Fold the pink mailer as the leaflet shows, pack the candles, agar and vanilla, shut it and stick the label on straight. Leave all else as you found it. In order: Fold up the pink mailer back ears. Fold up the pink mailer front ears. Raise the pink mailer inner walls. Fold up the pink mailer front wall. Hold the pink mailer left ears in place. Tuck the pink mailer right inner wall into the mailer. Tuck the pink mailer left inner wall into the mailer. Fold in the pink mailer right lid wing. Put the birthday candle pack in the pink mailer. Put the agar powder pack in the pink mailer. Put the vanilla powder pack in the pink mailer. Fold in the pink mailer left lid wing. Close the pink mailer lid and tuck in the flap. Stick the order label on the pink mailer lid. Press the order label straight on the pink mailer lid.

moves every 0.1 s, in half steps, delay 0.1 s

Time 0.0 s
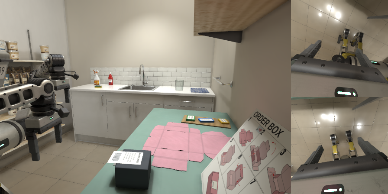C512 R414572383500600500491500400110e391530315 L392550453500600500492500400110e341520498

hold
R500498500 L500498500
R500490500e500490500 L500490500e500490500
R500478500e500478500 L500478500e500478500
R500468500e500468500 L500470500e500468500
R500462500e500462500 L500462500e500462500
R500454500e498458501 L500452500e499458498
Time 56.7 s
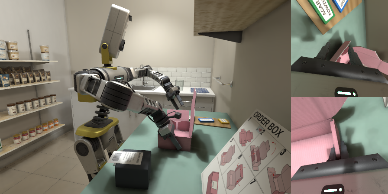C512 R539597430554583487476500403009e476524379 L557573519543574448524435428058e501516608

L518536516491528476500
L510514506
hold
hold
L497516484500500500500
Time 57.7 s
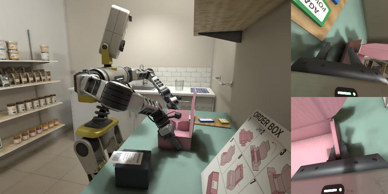C512 R539596430554583487476500403009e476524379 L558586512543564436501429430058e504521606

L490460436498514487500
L491470444499512489500
L492482451500510491500
L492488451498508492500
L490494451497506495500
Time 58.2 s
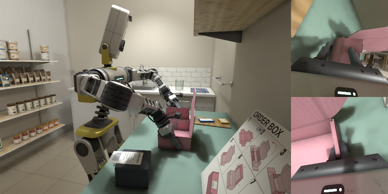C512 R539596430554583487476500403009e476524379 L555578496542559431486429431058e512522600

L488498452
L488508452
L488518455
L491520467
L493518477504500500500
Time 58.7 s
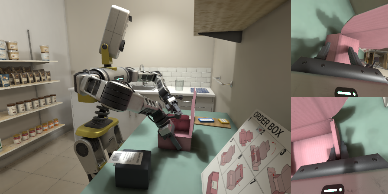C512 R538597430554583487475500403009e476524379 L552580484542558430483429432057e520526592

L496518482522500496500
L497522484540502490500
L498528490548502488500e547470427
L498530496549500490496
L501532502548500488500
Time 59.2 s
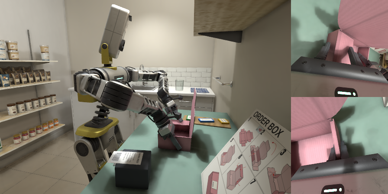C512 R538597430554583486475500403009e476524379 L551585480546571447479451415058e529524579

L503532505544500490489
L504526509542500491500
L502524510540500492490
L502522510536500492487
L503518505528500493500
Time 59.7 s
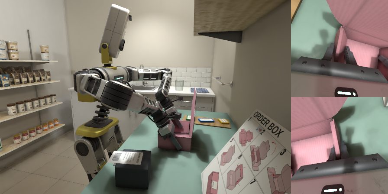C512 R538597430554583486475500403009e476524379 L552591482554581478476490404032e537520561

L503512505516498497497
L503506505506498499475
L503502505
L503500507
L502498510
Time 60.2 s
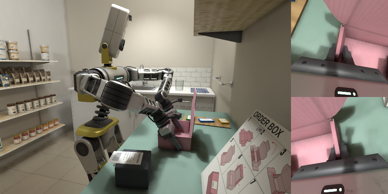C512 R539597430554583486475500403009e476524379 L552593483556582485476498403023e538520555

L503496512
L504496509
R502504499498502496500 L505498506
L504508503
L500516500
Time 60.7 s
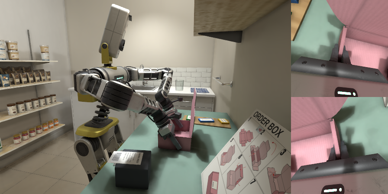C512 R539597430554583486475500403009e476524379 L552592484556582486476499403009e537519557

L500520500
L500524500501500502497
L500530500
L500540500
L500546500
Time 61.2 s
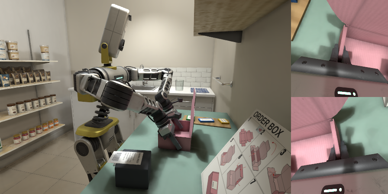C512 R539597430554583486475500403009e476524379 L552594484556582486476500403010e538520556

L500548500498500501497
L498544501
L501542502500498500500
hold
L501538502499500498510
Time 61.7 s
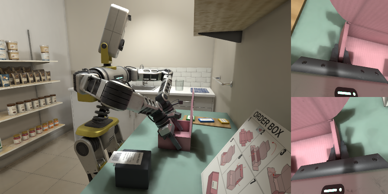C512 R538597430554583486475500403009e476524379 L552597484555583487476500403010e538522556

L500538500499500498505
hold
hold
hold
hold
